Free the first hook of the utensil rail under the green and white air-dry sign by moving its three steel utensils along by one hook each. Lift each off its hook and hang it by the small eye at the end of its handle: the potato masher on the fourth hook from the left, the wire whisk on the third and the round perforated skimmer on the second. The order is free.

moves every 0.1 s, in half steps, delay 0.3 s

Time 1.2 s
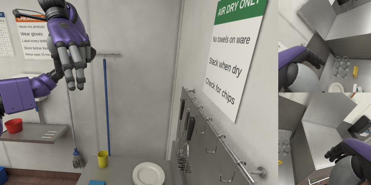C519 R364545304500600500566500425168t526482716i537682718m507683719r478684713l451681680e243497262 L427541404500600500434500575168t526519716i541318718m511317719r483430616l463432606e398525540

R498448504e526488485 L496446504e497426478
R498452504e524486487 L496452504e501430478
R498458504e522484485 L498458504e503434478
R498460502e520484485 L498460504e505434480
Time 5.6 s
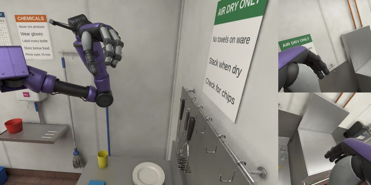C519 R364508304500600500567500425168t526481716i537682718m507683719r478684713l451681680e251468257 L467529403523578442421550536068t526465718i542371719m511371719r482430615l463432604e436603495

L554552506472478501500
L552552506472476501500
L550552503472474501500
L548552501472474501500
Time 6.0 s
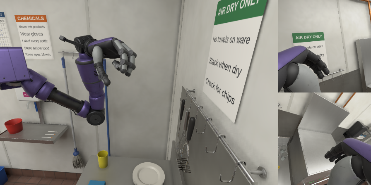C519 R364508304500600500566500425168t526481716i537682718m507683719r478684713l451681680e251468257 L481539402532564430418555513068t526465718i542371719m511371719r482430616l462432604e422629483

L544550501474476501500
L534542503480478501500
L524532505484482502500
L512516504
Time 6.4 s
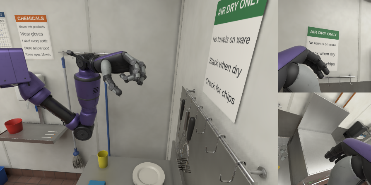C519 R364508304500600500566500425168t526481716i537682718m507683719r478684713l451681680e251468257 L492548401544549425417555488069t526465718i542371719m511371719r482430616l462432604e405649470

L502506504
hold
hold
hold
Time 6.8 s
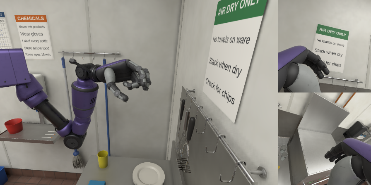C519 R364508304500600500566500425168t526481716i537682718m507683719r478684713l451681680e251468257 L496552401550544425419554478069t526465718i542371719m511371719r482430616l462432604e397655464

hold
L498498506
L498496508
hold
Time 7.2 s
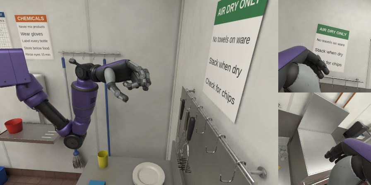C519 R364508304500600500566500425168t526481716i537682718m507683719r478684713l451681680e251468257 L496552401550544425418553478069t526465718i542371719m511371719r482430616l462432604e397655464

hold
hold
L506512502492494500500
L516526502484486500500
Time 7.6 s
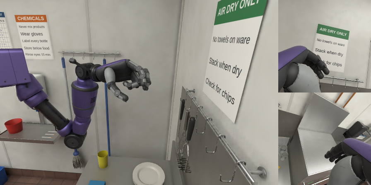C519 R364508304500600500566500425168t526481716i537682718m507683719r478684713l451681680e251468257 L496552402550545425418553478069t526465717i542371719m511371719r482430616l462432604e397654464

L526538499478480501500
L530542497476476501500
L532546495474474501500e409536399
L530546497474472501500e410530415
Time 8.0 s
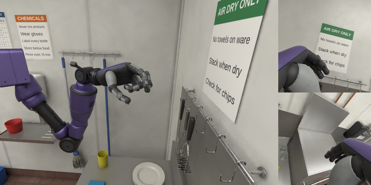C519 R364508304500600500566500425168t526481716i537682718m507683719r478684713l451681680e251468257 L500556402556538426420550466069t526465717i542371719m511371719r482430616l462432604e388660455

L528546499476470499500e416522418
L524544497476470499500e423514410
L524544495476472501500e429504400
L524542493476472501500e433494390
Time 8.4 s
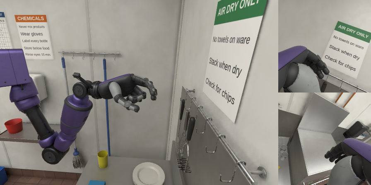C519 R364508304500600500566500425168t526481716i537682718m507683719r478684713l451681680e251468257 L508565402570525433429541443069t526465717i542371719m511371719r482430616l462432604e370667440

L522542491478470499500e437484384
L522542493478470499500e442476376
L520542493478470499500e450466372
L520540491480470501500e458456373
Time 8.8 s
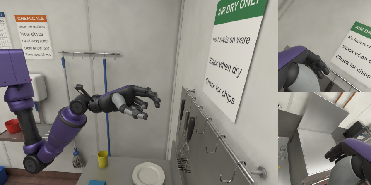C519 R364508304500600500566500425168t526481716i537682718m507683719r478684713l451681680e251468257 L515574401583514445444530423069t526465717i542371719m511371719r482430616l462432604e354668423

L520540489480468501500e466446375
L520536489480468499500e479442383
L518538489480470499500e495448404
L518536489482470499500e516462434
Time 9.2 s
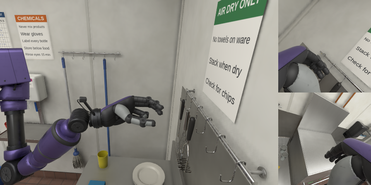C519 R364508304500600500566500425168t526481716i537682718m507683719r478684713l451681680e251468257 L520582401593507464463517409069t526465717i542371719m511371719r482430616l462432604e343661400

L516532492484472500500e537478469
R498498506 L514526494486476500500e552490496
L512518498488482500500e556496508
L508512500492488502500e548496507
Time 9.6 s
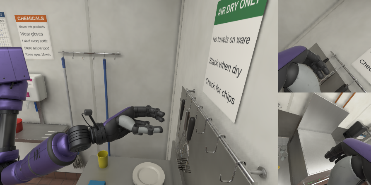C519 R364508304500600500566500425168t526481716i537682718m507683719r478684713l451681680e251468257 L525590400599501485485506401069t526465717i542371719m511371719r482430616l462432604e342655388

Le534496503
hold
L498498504
L498498504500502500500
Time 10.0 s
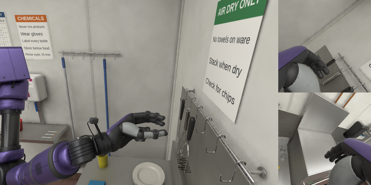C519 R364508304500600500566500425168t526481716i537682718m507683719r478684713l451681680e251468257 L527593399600499496496500400069t526465717i542371719m511371719r482430616l462432604e349655390

hold
hold
L520498497t500496500i500504500m500504500e548498509
L544498491500500502500t500495500i500505500m500505500e581500528
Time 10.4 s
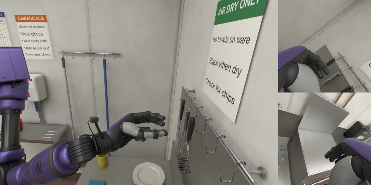C519 R364508304500600500566500425168t526481716i537682718m507683719r478684713l451681680e251468257 L527593399600500495495500400069t526465717i542371719m511371719r482430616l462432604e349655390

L566500488500500504500i500505500e613500549
L578500484500502504500t500496500i500505500m500505500e628496566
L582500488502504504500t500497500i500505500m500505500e630488568
L576498494502506506500t500497500i500505500m500505500e620480564
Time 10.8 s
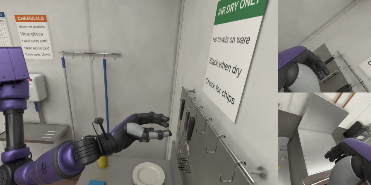C519 R364508304500600500566500425168t526481716i537682718m507683719r478684713l451681680e251468257 L535593397600501496496499400060t526461717i542375719m511375719r482430616l462432604e361656397

L560496498t500496500i500505500m500505500e598480555
L544496501t500496500i500505500m500505500e579480544
L526498501t500496500i500505500m500505500e557484534
L514498502t500496500i500505500m500505500e541486523
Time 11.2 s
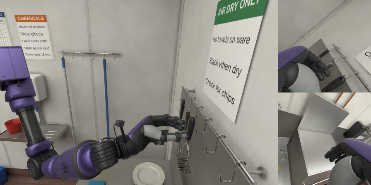C519 R364508304500600500566500425168t526481716i537682718m507683719r478684713l451681680e251468257 L551594395600502496496499400050t526458718i542381719m511381719r482430616l462432604e383654411

L504498502t500496500i500505500m500505500e532488517
Lt500496500i500505500m500505500e528488513
L498496502t500496500i500505500m501505500
Lt500495500i500505500m501505500
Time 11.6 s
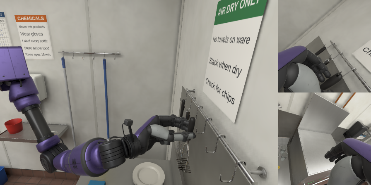C519 R364508304500600500566500425168t526481716i537682718m507683719r478684713l451681680e251468257 L556594395600503494494499400039t527453718i542388719m511388719r482430616l462432604e390653418

Lt500495500i500505500m500505500
L498498502t500495500i500506500m500505500
Lt499495500i500501500m500505500
Lt499500500i500499500m500505500
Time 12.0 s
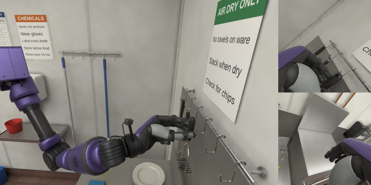C519 R364508304500600500566500425168t526481716i537682718m507683719r478684713l451681680e251468257 L556594395600504494494500400027t527447718i542394720m511394719r482430616l462432604e391653420

Lm500501500
Lt501488497i499509498m499505498r500500498l501500498
Lt502474493i498514496m499509495r500500495l501499495
Lt503465488i497518494m499515493r500500495
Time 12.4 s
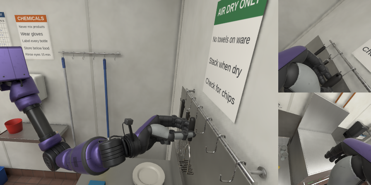C519 R364508304500600500566500425168t526481716i537682718m507683719r478684713l451681680e251468257 L556594395600504494494500400024t526447718i542394720m511398720r482430616l462432604e391653420

Li497518494m499515493r500500495l501499496
Lt504467489i497519494m499516493r500499495l501499496
Lr500499495l501499496
Lr500499495l501499496
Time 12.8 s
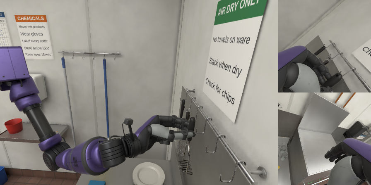C519 R364508304500600500566500425168t526481716i537682718m507683719r478684713l451681680e251468257 L556594395600504494494500400019t526443717i542396720m511399719r483430610l463431599e391653420

Lr500499495l500499496
hold
Lr499499495l500499496
hold
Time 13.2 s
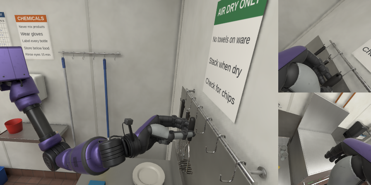C519 R364508304500600500566500425168t526481716i537682718m507683719r478684713l451681680e251468257 L556594395600503494494500400019t526443717i543397720m511399719r483429604l463429594e391653420

Lr499498497l500499497
hold
L496496502500500502500r500497499l500499499
L492492504502500506500e522484493
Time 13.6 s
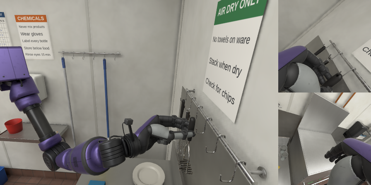C519 R364508304500600500566500425168t526481716i537682718m507683719r478684713l451681680e251468257 L556594395600503494494500400019t526443717i543397720m511399719r482428599l462428590e391653420

L488488506502500514500r500498499e532480497
L484484506501500522500e542472495
L484480504501500528500e550464491
L484478504503500532500e553456478
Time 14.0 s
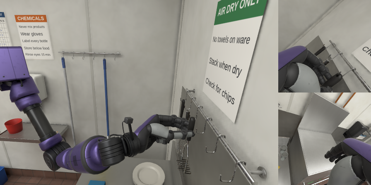C519 R364508304500600500566500425168t526481716i537682718m507683719r478684713l451681680e251468257 L554594395599509494494500400019t526443717i543397720m511399719r483426598l461427589e393652421

L484478504503500536500e547450457
L484478504503500538500
L484476504503500538500
L486474502503500538500t506467488i496518493
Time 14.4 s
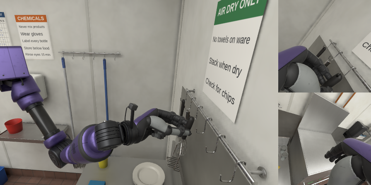C519 R364508304500600500566500425168t526481716i537682718m507683719r478684713l451681680e251468257 L551592395595531494494500400019t526443717i543397720m511399719r483425598l461427589e401646419

L488474502503500538500
L490474504503500538500
L492474504503500538500
L494474504503500536500e542410437
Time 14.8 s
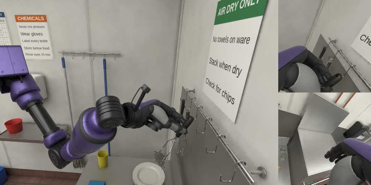C519 R364508304500600500566500425168t526481716i537682718m507683719r478684713l451681680e251468257 L547589395582556495494500400019t526443717i542397720m511399719r483425598l461427589e409634408

L494474504503500536500
L494474502503500536500
L496474502503500536500
L498474504503502536500e533392451
